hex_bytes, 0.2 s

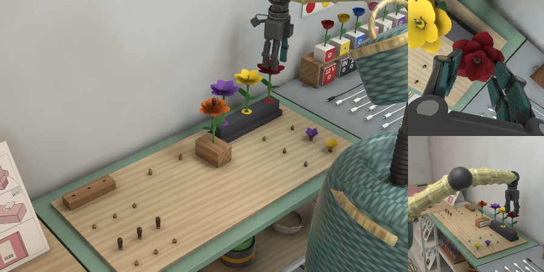R 231 900 1738, 0 100 1, 51 -1 86, 55. Base. Camera 1126, 0 57 82, 100 0 0

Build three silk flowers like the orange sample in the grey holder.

7FD8007F780080080081E800800800
